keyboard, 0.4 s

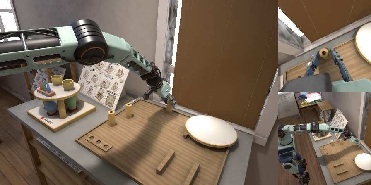R 178 466 845, 48 77 41, 66 -1 -75, 46. Base. Camera 539, 1 44 90, 100 -2 0

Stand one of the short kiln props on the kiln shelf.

> w1 x26
